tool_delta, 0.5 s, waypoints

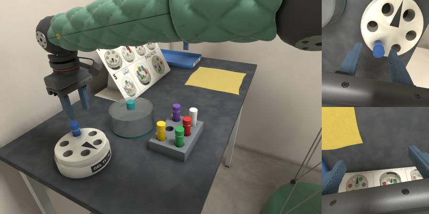R 115 245 889, 0 100 0, -37 0 -93, 110. L -245 325 510, 0 100 0, -47 0 -88, 46. Base. Camera 474, -1 53 85, 100 3 0

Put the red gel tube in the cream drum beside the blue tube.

R500500500500500500500 L675393495500500500500 B500500500
